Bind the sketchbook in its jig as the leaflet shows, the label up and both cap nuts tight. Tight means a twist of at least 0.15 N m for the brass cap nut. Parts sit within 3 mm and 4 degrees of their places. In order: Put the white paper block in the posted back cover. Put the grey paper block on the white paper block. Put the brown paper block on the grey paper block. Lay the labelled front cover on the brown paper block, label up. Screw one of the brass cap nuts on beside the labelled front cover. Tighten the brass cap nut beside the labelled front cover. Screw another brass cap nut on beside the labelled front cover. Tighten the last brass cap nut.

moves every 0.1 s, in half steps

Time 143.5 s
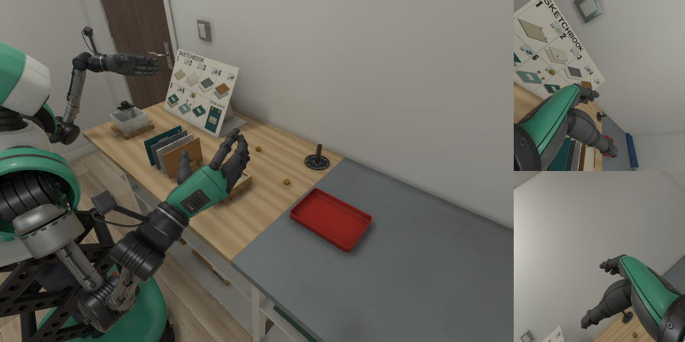C539 R475572358502489599590458493096t515488623i521606624m504606625r487607622l472604602e410660326 L396577501583489445444471422096t515512623i521394624m504394625r487393622l472396602e294646500

hold
hold
Li501500500r500511501l500502501
Li502500500m501500500r500542494l502524507
Lm502500500r502563467l506554496
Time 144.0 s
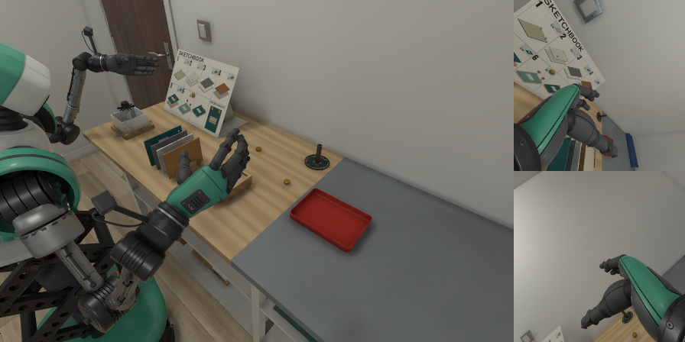C539 R475572358502489599590458493096t515488623i521606624m504606625r487607622l472604602e410660326 L396577501583489445444471422096t515512623i523395624m505394625r487426619l473413608e294646500

Lr503549448l507560467
Li501500500l504536455
Ll501509467
Lr500500496l500499486
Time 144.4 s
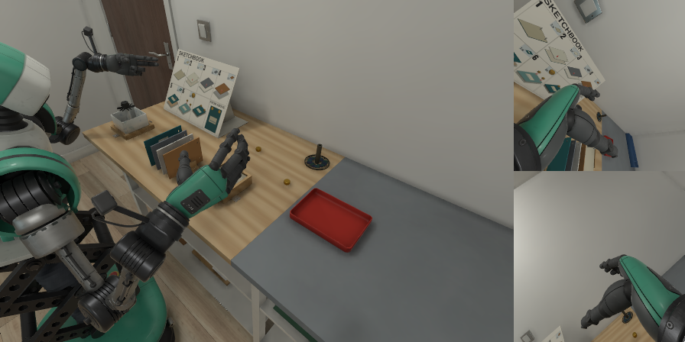C539 R475572358502489599590458493096t515488623i521606624m504606625r487607622l472604602e410660326 L396577501583489445444471422096t515512623i524395624m506394625r490461571l478462565e294646500

Li500502501r500499495l501499494
L504502504502496502500t500494501i500509501m500506500
L509508509503492506500t500489501i500514501m500512500
L518514516507486513500t500489501i500512500m500512500
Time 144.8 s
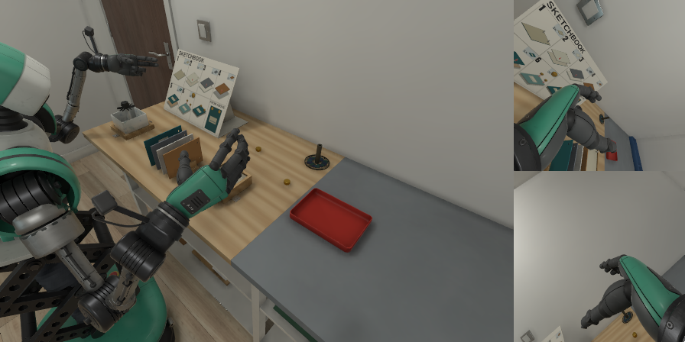C539 R475572358502489599590458493096t515488623i521606624m504606625r487607622l472604602e410660326 L397579503585493448448471419084t515504624i524407626m506403625r490460566l479461559e294645500

L525520525508480519500t500488500i500510500m500512500
L520518522508482517500t500488500i500511500m500512500
L509508513t500488500i500511500m500512500
L502502502502496502500t500488500i500511500m500512500
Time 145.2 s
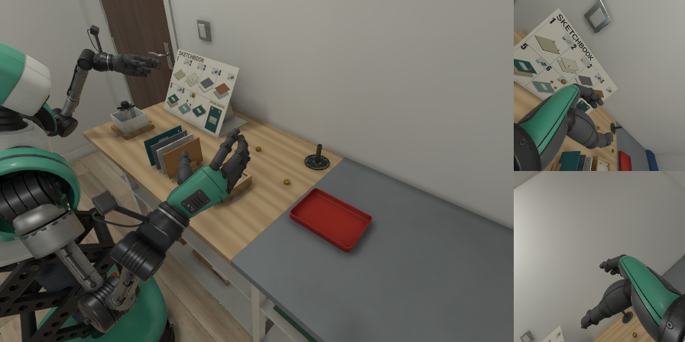C539 R475572358503489599590458493096t515488623i521606624m504606625r487607622l472604602e410660326 L401582507590504456459470414058t515491624i524419626m506416625r490460566l479461559e293639504

Lt500489500i500512500m500512500
Lt500490500i500513500m500512500
Lt500491500i500512500m500512500
Lt500490500i500507500
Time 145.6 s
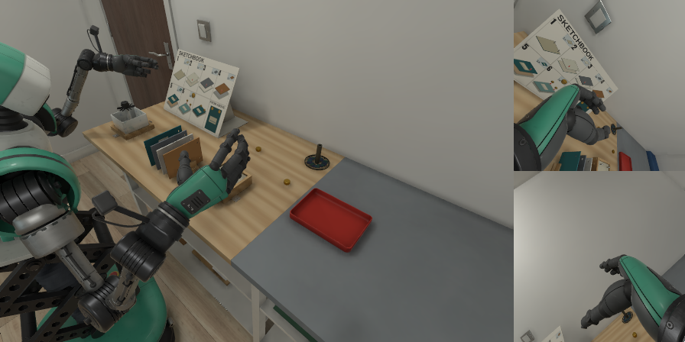C539 R475572358502489599590458493096t515488623i521606624m504606625r487607622l472604602e410660326 L401582507590504457460471413026t515476624i524436626m506434626r490460566l479461559e293639504

Lt500490500i500504500m500505500
Lt500496499i500504499m500503499
Lt500499500i500501500m501502500 B499499501
Lt500496499i500502499m500502499 B498496502
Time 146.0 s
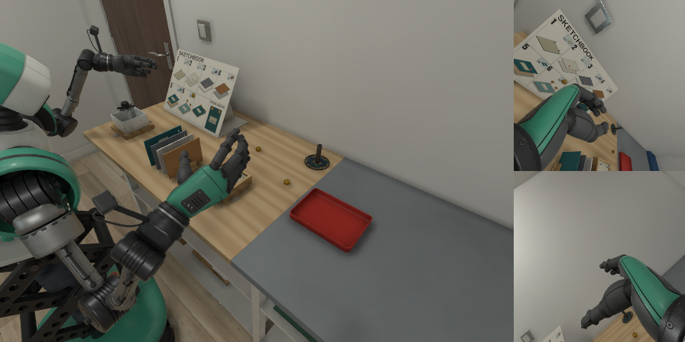C539 R475572358502489599590458493096t515488623i521606624m504606625r487607622l472604602e410660326 L401582507590504457460470413016t515470624i524439626m506438625r490460566l479461559e293639504

Lt501485496i499506498m500507498r500499498l500499498 B496492504
Lt500499500i500499500m500501500r500499500l500499500 B493487506
Lt500498500i499500500m500501500r499500500 B490483508
L498496496t499506502i501496501m500497501r500500501l500501501 B488479510
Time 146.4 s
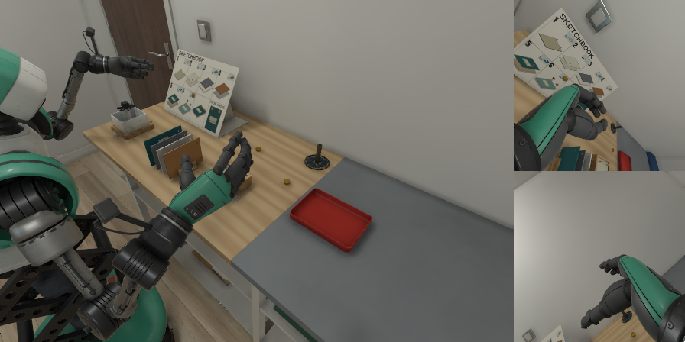C539 R476572354500489599590458495096t515488623i521606624m504606625r487607622l472604602e412660321 L399582501591504459462470412008t515464623i523441625m506441624r490460566l479460559e291639497

Lt500504501 B487475512
B485471514
Li500499500 B483468516
B481465517
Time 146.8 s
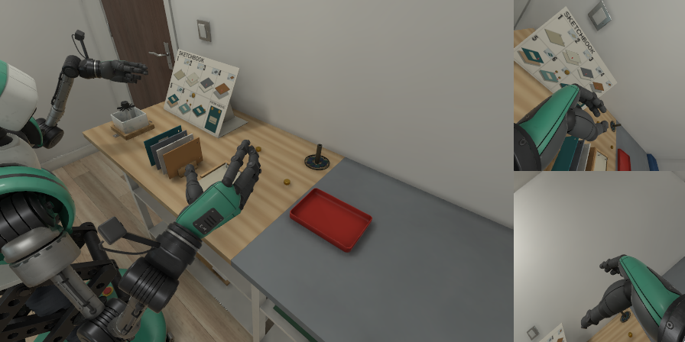C539 R480572346496489599591458499096t515488623i521606624m504606625r487607622l472604602e416660311 L396582490593504463466470411014t515468624i524439625m506439625r490459566l479461559e289639482

B479462518
B478459520
B477456521
B476454522
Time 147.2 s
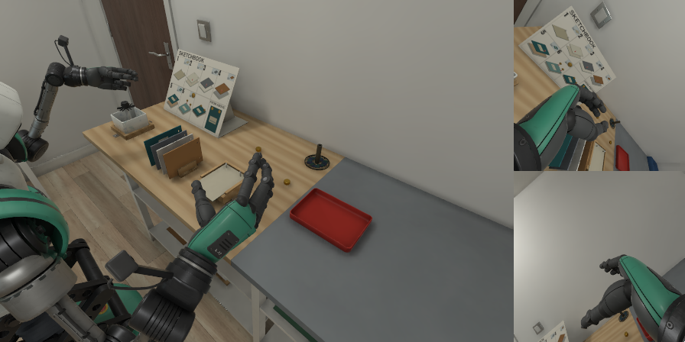C539 R486572335490489599590458504096t515488623i521606624m504606625r487607622l472604602e424660297 L393582474595504469471470409014t515468624i524439625m506439625r490459566l479461559e287639461

B475453523
B474452524
B473450524
B473449524
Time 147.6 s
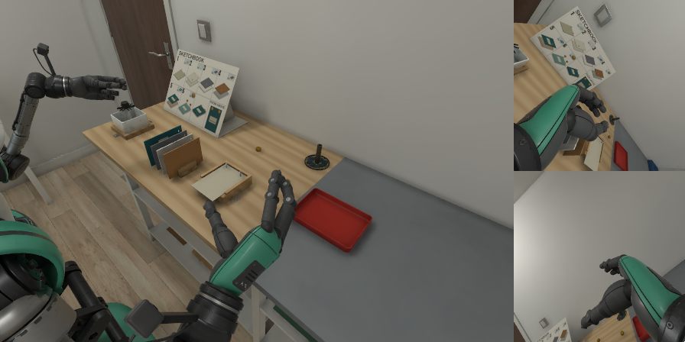C539 R493572323483489598590458511096t515488623i521606624m504606625r487607622l472604602e434660281 L391582455597504475478470407014t515468624i524439625m506439625r490459566l479461559e286639434

B474449525
B474450525
B473450524
B473451523
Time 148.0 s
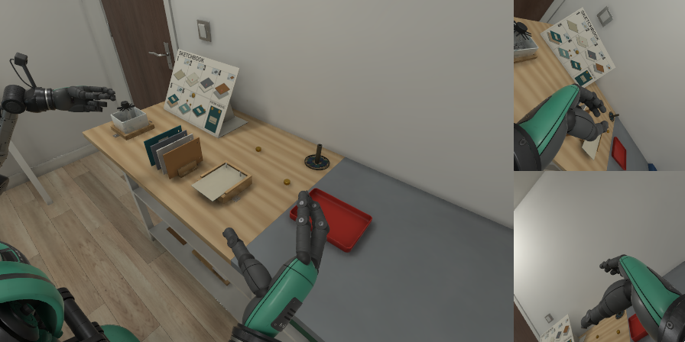C539 R501572311476489596589458517096t515488623i521606624m504606625r487607622l472604602e446660265 L390582435598504483484470406014t515468624i524439625m506439625r490459566l479461559e287639407

R498498498 B475452523
B476454523
B476456522
B477458520
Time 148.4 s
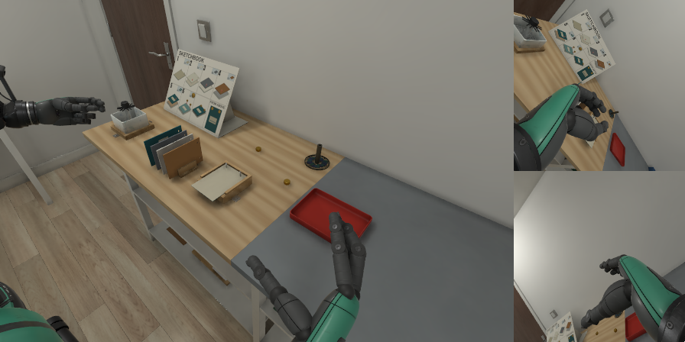C539 R510572301470489595588458523096t515488623i521606624m504606625r487607622l472604602e457660251 L391582417599504489491470405014t515468624i524439625m506439625r490459566l479461559e289639382

B479461519
B481464518
B482467516
B484470514
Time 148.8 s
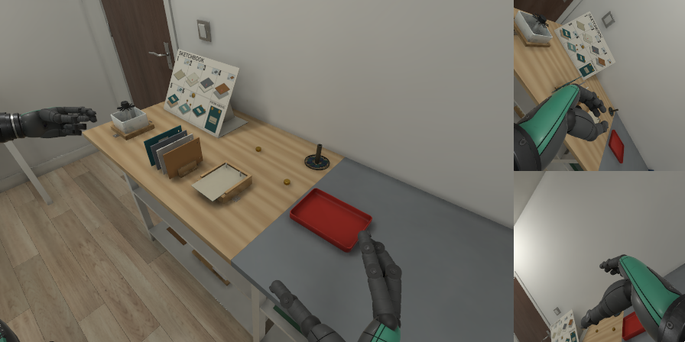C539 R517572293465489593586458528096t515488623i521606624m504606625r487607622l472604602e467660240 L392582403600504494496471405014t515468624i524439625m506439625r490459566l479461559e292639362

B486473513
B488477511
B489482509
B492486507
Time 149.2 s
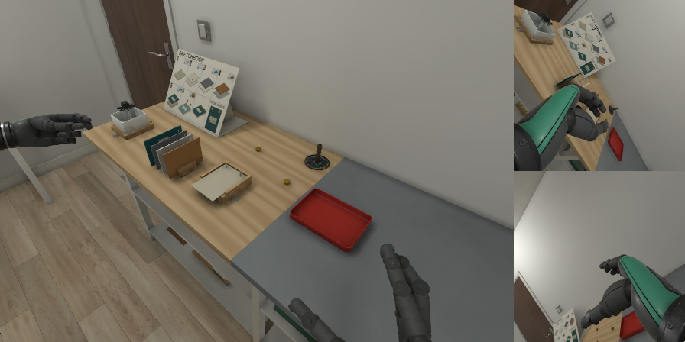C539 R521572289462489592585458530096t515488623i521606624m504606625r487607622l472604602e474660234 L393582395600504497499471404014t515468624i524439625m506439625r490459566l479461559e295639350

B495490505
B497494503
hold
hold
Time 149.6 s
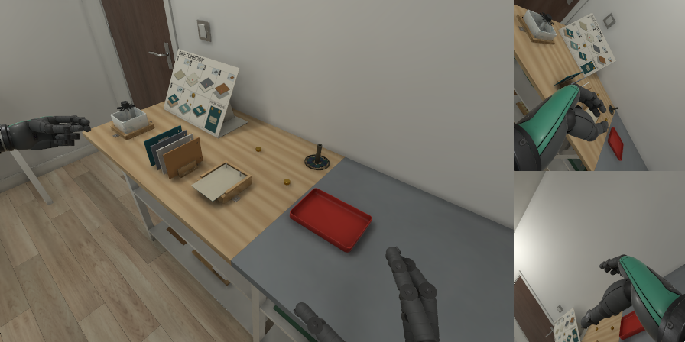C539 R522572288461489591585458531096t515488623i521606624m504606625r487607622l472604602e476660232 L393582393600504498499471404014t515468624i524439625m506439625r490459566l479461559e296639346

hold
hold
hold
hold
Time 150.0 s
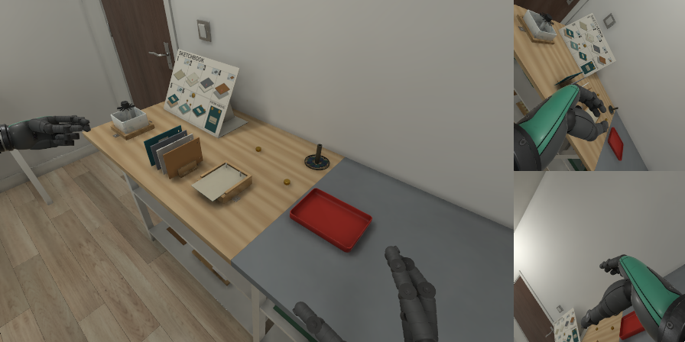C539 R522572288461489591585458531096t515488623i521606624m504606625r487607622l472604602e476660232 L393582393600504498499471404014t515468624i524439625m506439625r490459566l479461559e296639346

L502502502
L505506507498498502500
L512514516493496505500e509498509
L519524524491494507500e518498516
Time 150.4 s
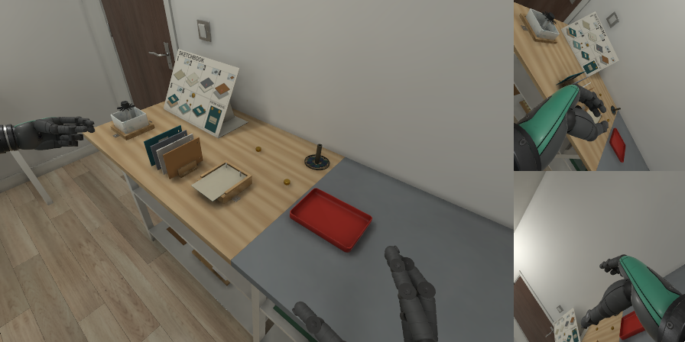C539 R522572288461489591585458531096t515488623i521606624m504606625r487607622l472604602e476660232 L395584396600506500502468405014t515468624i524439625m506439625r490459566l479461559e297638347

L529536532491494511500e522496521
L536546538488492515500e525492525
L539550543488488519500e531488528
L543558543488484521500e535484530
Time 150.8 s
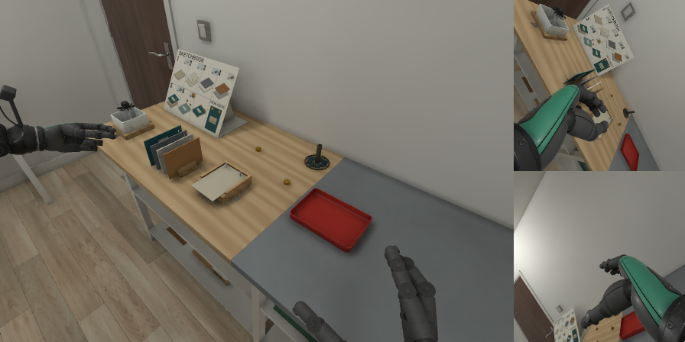C539 R522572288461489592585458531096t515488623i521606624m504606625r487607622l472604602e476660232 L402593403599516505511462408014t515468624i524439625m506439625r490459566l479461559e302637352

L545564544489482525500e536480532
L545568544491480529500e538476533
L541566545494478532500e540470533
L533562544500476532500e539468531
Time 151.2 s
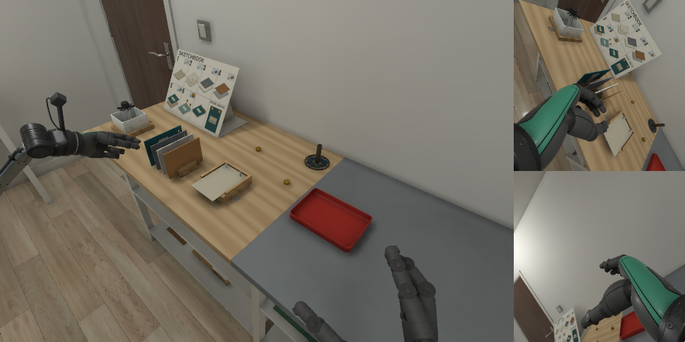C539 R522572288461489592585458531096t515488623i521606624m504606625r487607622l472604602e476660232 L412610414590539518534461414014t515468624i524438625m506439625r490459566l479461559e310632359

L523556543504474533500e537466528
L515548542508472533500e537462527
L507538541512472532500e535462524
L500528538515474530500e530464520
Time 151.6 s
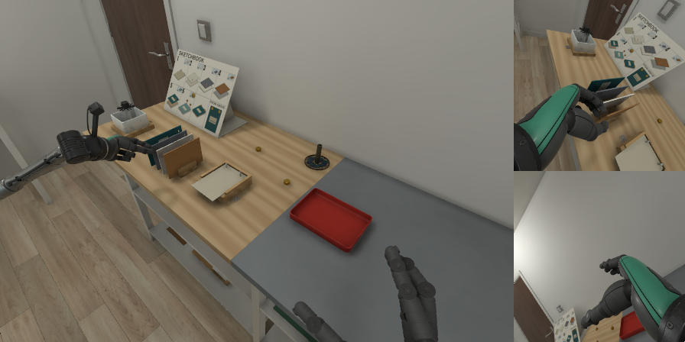C539 R522572288461489592585458531096t515488623i521606624m504606625r487607622l472604602e476660232 L414621424573557538558478421014t515468624i524438625m506439625r490459566l479461559e318624365

L492518535515476526500e526466517
L488506531516478522500e521468512
L487504525514482518500e517476510
L490498519511486513500e513480508
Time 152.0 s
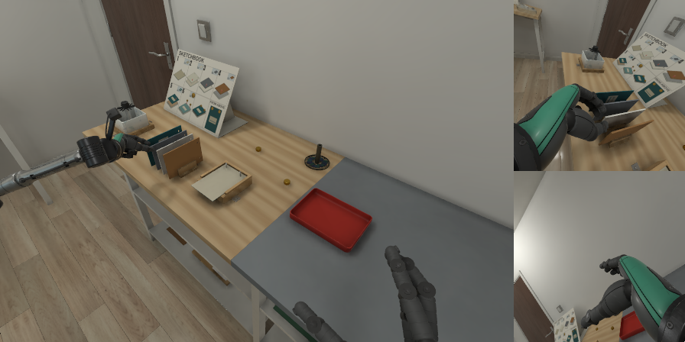C539 R522572288461489591585458531096t515488623i521606624m504606625r487607622l472604602e476660232 L411623431557561554571497429014t515468624i524438625m506439625r490459566l479461559e322618367

L495500511507492509500e509488505
hold
L498500500
hold
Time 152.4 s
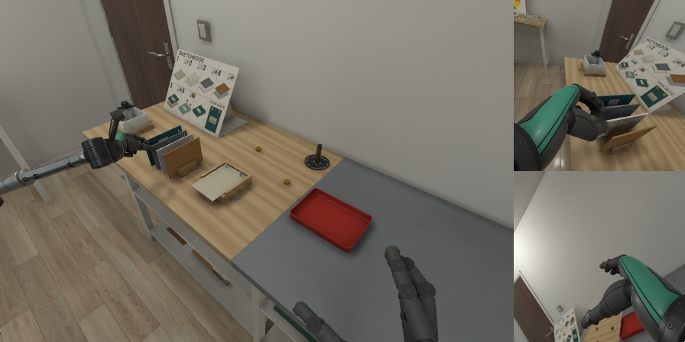C539 R522572288461489591585458531096t515488623i521606624m504606625r487607622l472604602e476660232 L410623433554562557573500431014t515468624i524438625m506439625r490459566l479461559e323616368

hold
L502500500
L504508504500498500500
L507516509
L510526517
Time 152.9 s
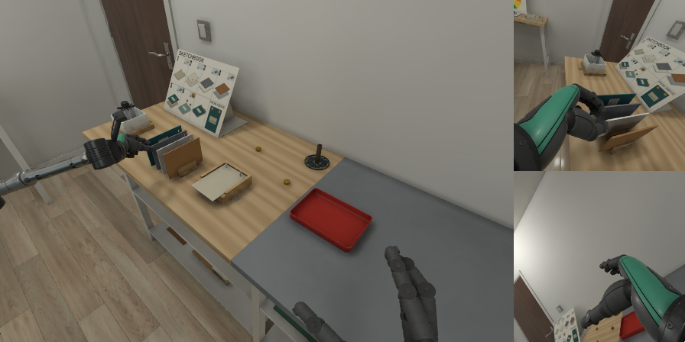C539 R522572288461489591585458531096t515488623i521606624m504606625r487607622l472604602e476660232 L411625434554562557573500432014t515468624i524438625m506439625r490459566l479461559e324617368

L513532524
L516532522
L518524520
L514518516
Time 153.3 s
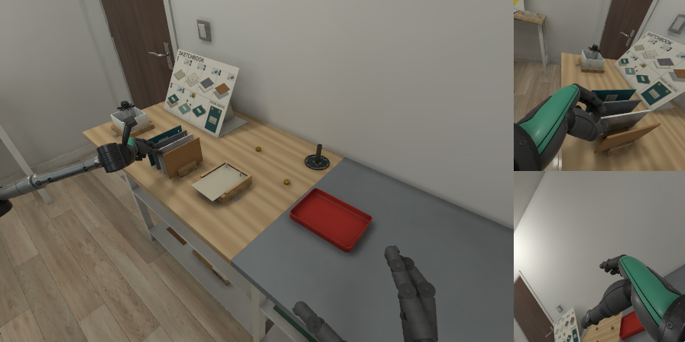C539 R522572288461489591585458531096t515488623i521606624m504606625r487607622l472604602e476660232 L414630438554562557573500432014t515468624i524438625m506439625r490459566l479461559e328619368

L511514511
L505508507
hold
hold
Lt500498500i500502500m500502500
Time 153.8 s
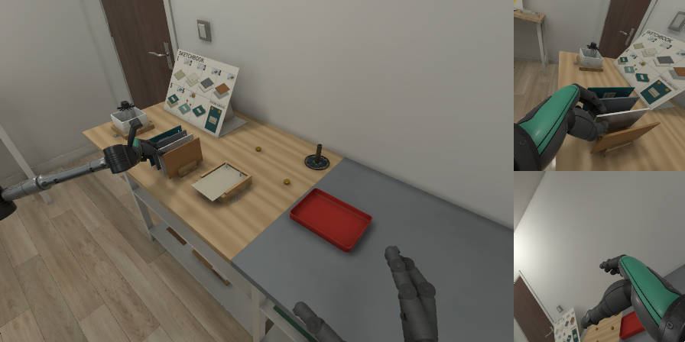C539 R522572288461489591585458531096t515488623i521606624m504606625r487607622l472604602e476660232 L416633440554562558573500432014t515468624i524438625m506439625r490459566l479461559e330620368

Lt500496500i500504500m500504500
Lt500496500i500504500
Lt500496500i500505500m500504500
Lt500496500i500505500m500504500
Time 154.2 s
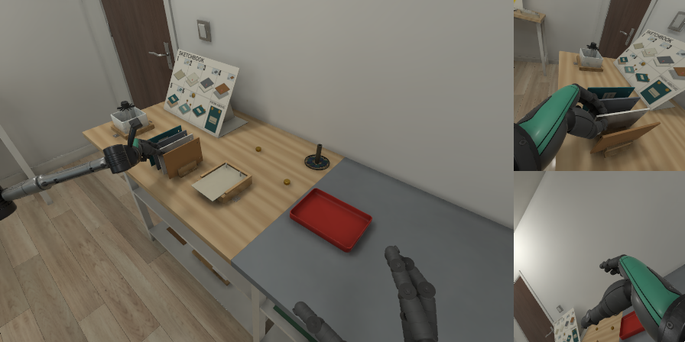C539 R522572288461489591585458531096t515488623i521606624m504606625r487607622l472604602e476660232 L416633440554562558573500432005t515464624i524443625m506443625r490459566l479461559e330620368

Lt500496500i500505500m500504500
Lt499500500i500505500m500505500
Lt500496498i499502499m500501499
Lt501487495i498504497m500504497r500500497l500499498
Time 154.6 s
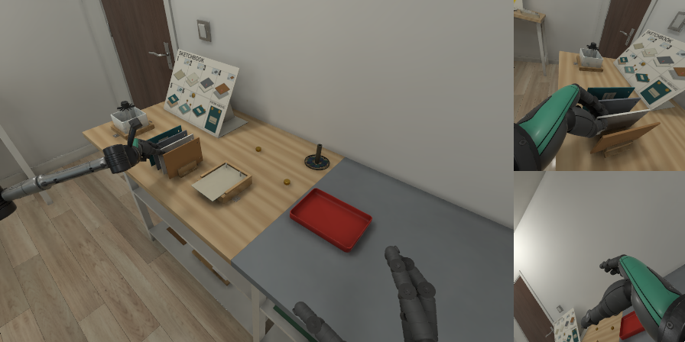C539 R522572288461489591585458531096t515488623i521606624m504606625r487607622l472604602e476660232 L416633440554562558573500432001t515464625i524448626m506447625r490459566l479461559e330620368

Lt502479492i498506497m499506496l501500497
Li498508497m499508496r500500497l501499497
Lr500500497l501499498
L500496500t502483493i498509496r500500497l500500498
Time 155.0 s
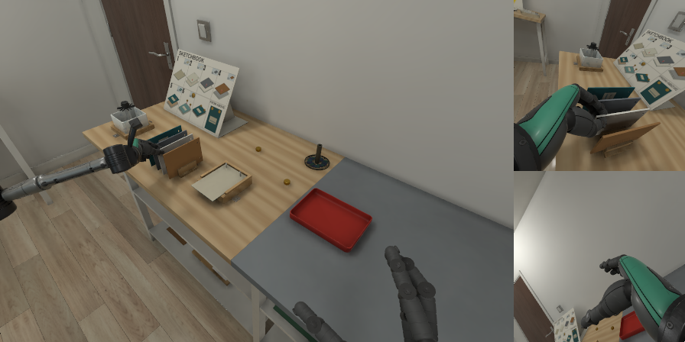C539 R522572288461489591585458531096t515488623i521606624m504606625r487607622l472604602e476660232 L416633440554562558573500432000t515460624i523446625m506446625r490459562l479460556e330620368

L500488500r500500497l500500498
L500474500r500500497l500500498
L500450498e505476505
L500428498498500498500r500499497l500499498e507466507
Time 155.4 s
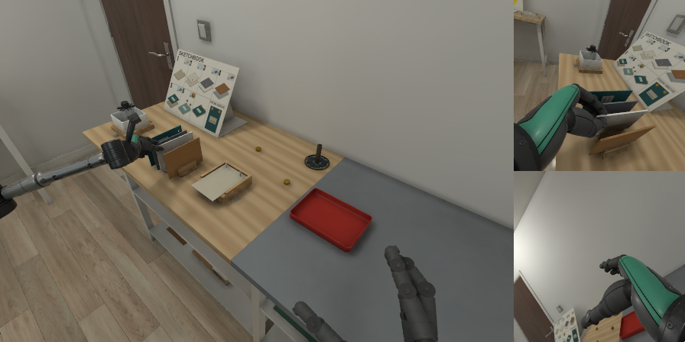C539 R522572288461489591585458531096t515488623i521606624m504606625r487607622l472604602e476660232 L416628440554562558573500432000t515460624i523447625m506446625r491460559l479460553e330618369

L496410496493500491500e507460509
L495404493486500484500
L493408493482500480500r499499499l500499499
L497424490478500477500
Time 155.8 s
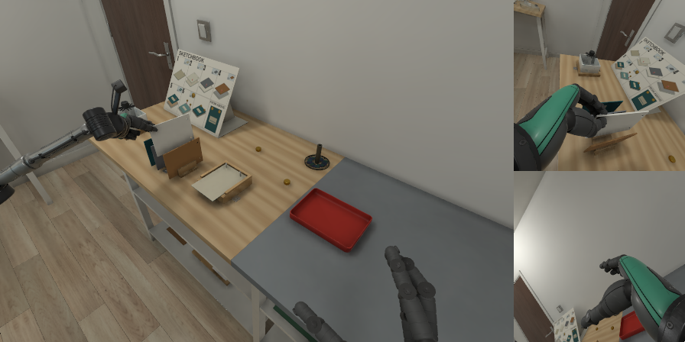C539 R522572288461489591585458531096t515488623i521606624m504606625r487607622l472604602e476660232 L415608439560561552573487433000t515460623i524446625m506446625r490459557l478459552e332610370

L506450487477500475500
L516472484475500473500
L524494483475498471500
L529508479475498471500e514506500
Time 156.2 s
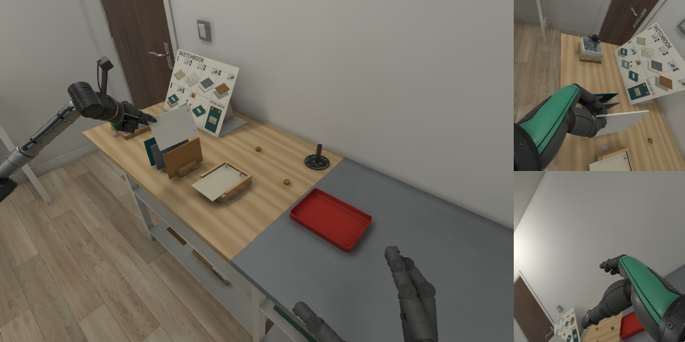C539 R522572288461489591585458531096t515488623i521606624m504606625r487607622l472604602e476660232 L419601435571557542568461438000t515460623i524446625m506446625r490458556l478458551e336609370

L531514479475500473500
L531514477475500473500
L531516477473500473500
L533516480475500471500
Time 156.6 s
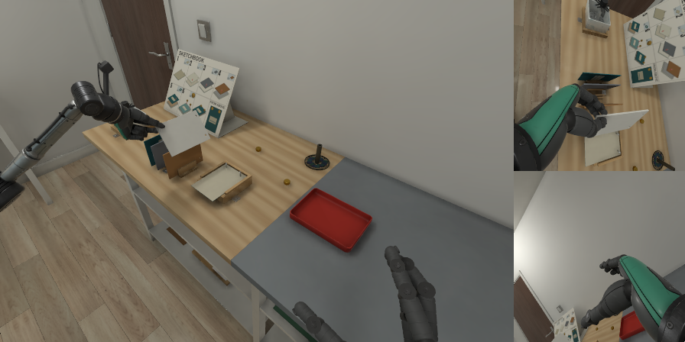C539 R522572288461489591585458531096t515488623i521606624m504606625r487607622l472604602e476660232 L426604430581548532558437449000t515460624i524446625m506446625r490458556l478458551e339612370

L533516480475500471500
L531516477475500473500
L531514477475500473500
L533518480475500473500
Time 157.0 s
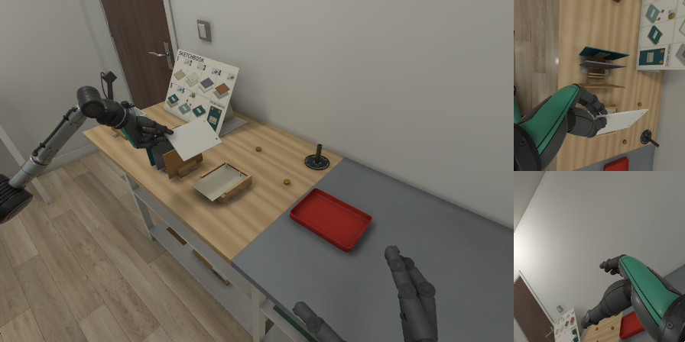C539 R522572288461489591585458531096t515488623i521606624m504606625r487607622l472604602e476660232 L433607425590536525543418463000t515460624i524446625m506446625r490458556l478458551e342617369

L533524480475500471500e505530493
L531530479475498471500e501534490
L529538479475498473500e501542488
L530550481475500473500e502550484
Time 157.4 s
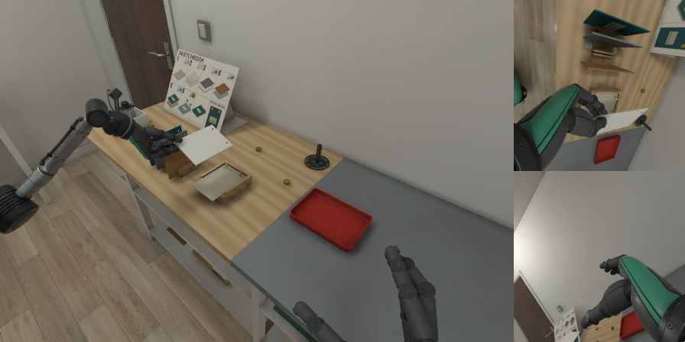C539 R522572288461489591585458531096t515488623i521606624m504606625r487607622l472604602e476660232 L440613421596521520525405480000t515460624i524446625m506446625r490458556l478458551e343625366

L530572483477500473500e497560477
L526584487479500475500e493564473
L519588490480500480500e491560471
L515582494486500482500e493550473
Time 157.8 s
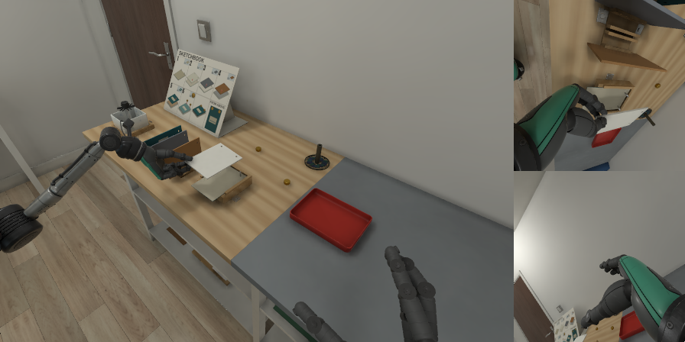C539 R522572288461489591585458531096t515488623i521606624m504606625r487607622l472604602e476660232 L446629418598507518508400497000t515460624i524446625m506446625r490458556l478458551e342638361

L511558495491500489500
L504536496495500493500
L502516498
hold
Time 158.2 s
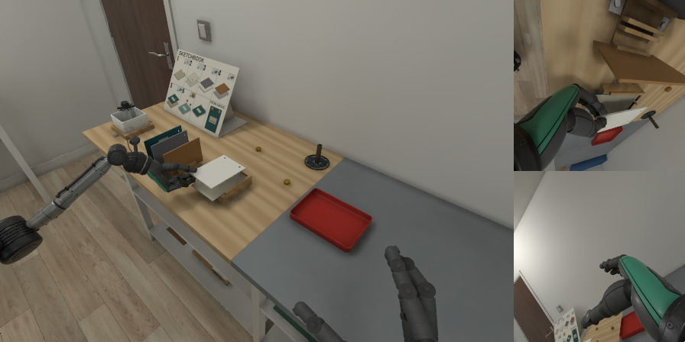C539 R522572288461489591585458531096t515488623i521606624m504606625r487607622l472604602e476660232 L448638417598502518502400501000t515461624i524447625m506446625r490458556l478458551e341643358

hold
hold
L500506502498500498500
L500514502499502494500
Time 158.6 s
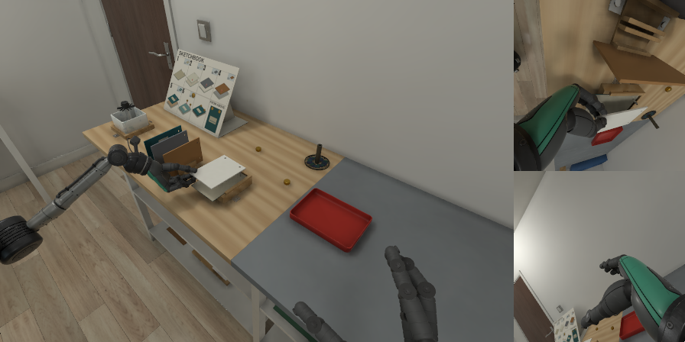C539 R522572288461489591585458531096t515488623i521606624m504606625r487607622l472604602e476660232 L448639417598502518501400502000t515461624i524447625m506446625r490458556l478458551e341643358

L500518504499502492500
L500514504499502494500
L500510502496500498500
L502506500496500502500
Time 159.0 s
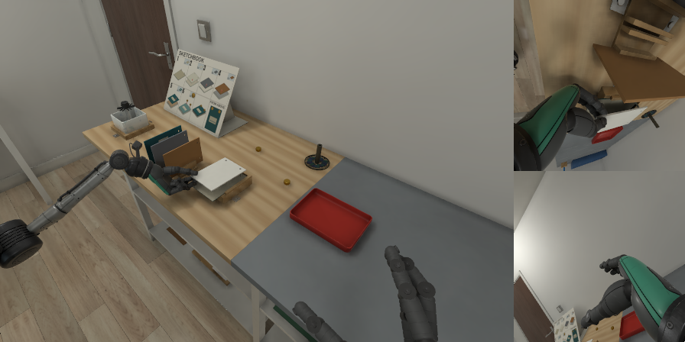C539 R522572288461489591585458531096t515488623i521606624m504606625r487607622l472604602e476660232 L448642418599498517497400504000t515461624i524447625m506446625r490458556l478458551e341645357

L502502500496500504500
L500502500496500504500
L500502500496500504500
L502502500496500504500
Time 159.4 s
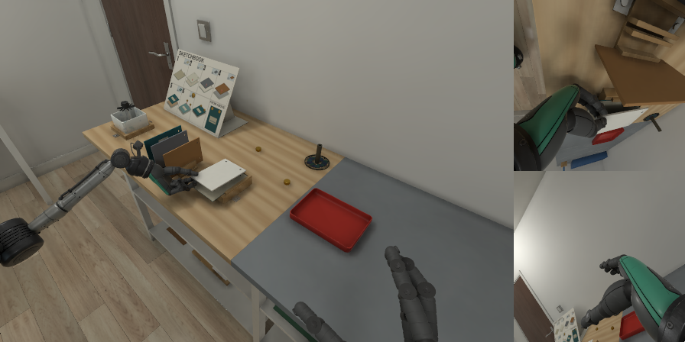C539 R522572288461489591585458531096t515488623i521606624m504606625r487607622l472604602e476660232 L448642418599501517500400507000t515461624i523447625m506447625r490458556l478458551e342644357

L502500500493500507500
L502502502491500509500
L504502504489500511500
L504500502489500511500
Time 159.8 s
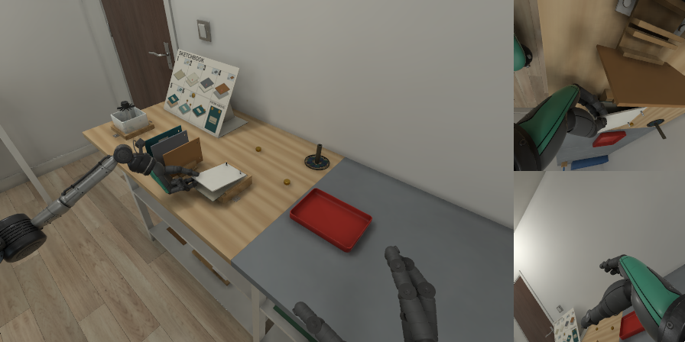C539 R522572288461489591585458531096t515488623i521606624m504606625r487607622l472604602e476660232 L448643418598509516506401513000t515461624i523447625m506447625r490458556l478458551e345641359

hold
L504500500498500502500
L502500502
hold
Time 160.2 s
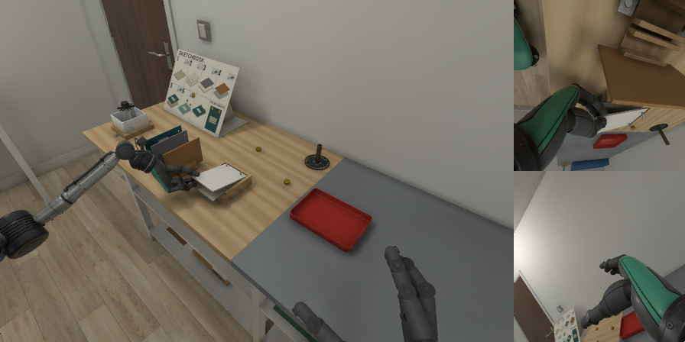C539 R522572288461489591585458531096t515488623i521606624m504606625r487607622l472604602e476660232 L449643418598512516510402516000t515461624i523447625m506447625r490458556l478458551e346639360

Lt501487496i499506498m500506497r500499500
L502498500503500506500t500496499i500502499m500502499
L504496500506502515500t500501500i500499500m500499500r500501500
L506492501509504523500r500501500
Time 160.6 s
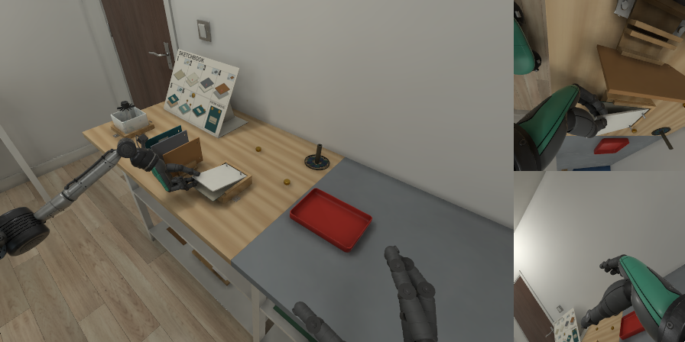C539 R522572288461489591585458531096t515488623i521606624m504606625r487607622l472604602e476660232 L449643418597519516517402513002t515463624i524446625m506446625r490458556l478458551e347637360

L506492499513504530500t500501500i500498500m500498500
L504494496510504535500t500502500i500498500m500497500
L502500496504504535500t500503500i500497500m500496500
L496504498500502530500i499497500
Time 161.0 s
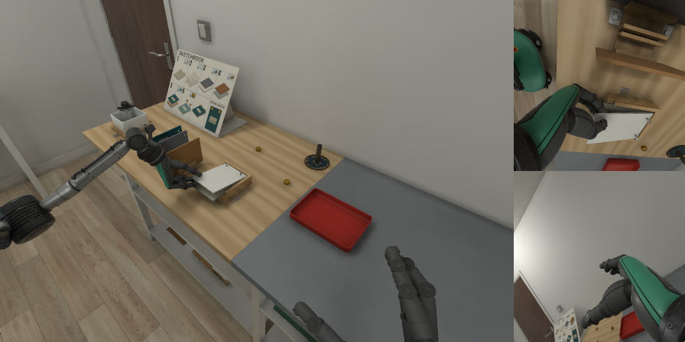C539 R522572288461489591585458531096t515488623i521606624m504606625r487607622l472604602e476660232 L449643418590541514540409507008t514465624i524442625m506442624r490458556l478458551e353629363

L488506499499500524500t500501500i500499500
L478504497498500516500
L470500495501500508500
L469484490509502509500
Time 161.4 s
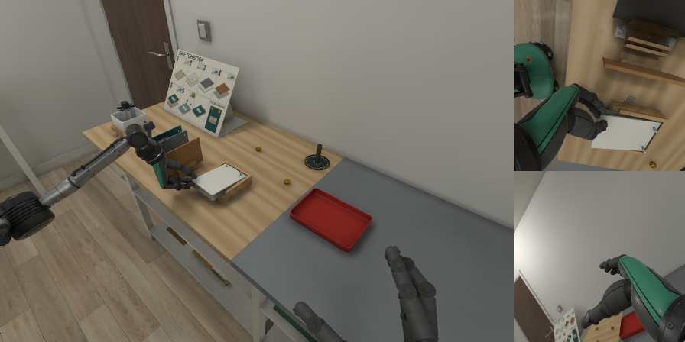C539 R522572288461489591585458531096t515488623i521606624m504606625r487607622l472604602e476660232 L444644417585550515550413506009t514466624i524442625m506441625r490458556l478458551e354627364

L469466486520506514500
L472456485526508519500i500499500m500499500r500501502l500501502e475480511
L473454487530508520500t501501500i500498500r500501504l501502503
L473458493530508520500l501502505
